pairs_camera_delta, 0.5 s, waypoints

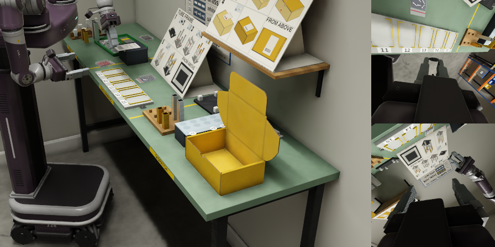R -407 -227 1809, 74 -26 62, -62 -62 48, 94. L -305 -340 2022, 21 98 2, 42 -7 -90, 23. Base. Camera 1658, 0 -88 -48

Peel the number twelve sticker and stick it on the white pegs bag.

R: position x=-1 y=+0 z=+0 rotation rx=-0.1 ry=+0.0 rz=+0.0 | L: position x=+9 y=-4 z=+18 rotation rx=+2.0 ry=+3.5 rz=+0.9 grip=-2 | base forward=+0 left=+0 turn_left=+0.0
